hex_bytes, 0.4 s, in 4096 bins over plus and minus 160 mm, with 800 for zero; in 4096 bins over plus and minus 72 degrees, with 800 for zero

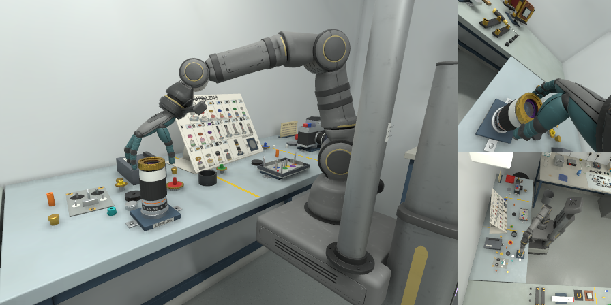R -170 174 532, 1 100 1, -92 1 -38, 69, tips 13 -2 105, 20 80 106, 6 80 105. Base. Camera 314, 0 27 96, 100 -2 0

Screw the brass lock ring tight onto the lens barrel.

8008067FB8037FF33723D800800800800800800800800800800800800
